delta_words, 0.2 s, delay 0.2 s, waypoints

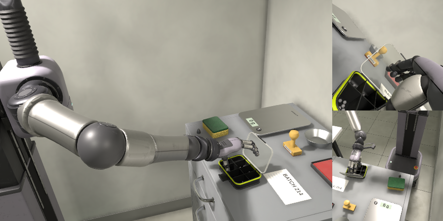R 168 592 719, 48 87 15, 83 -50 26, 81, tips 13 -12 102, 18 85 106, 3 84 106, -11 82 103. Camera 644, -5 49 87, 100 10 0

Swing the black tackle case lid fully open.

R left 2 down 7 near 2 tipnear 2 tipleft 8t503495498i500504498m500507499r500507498
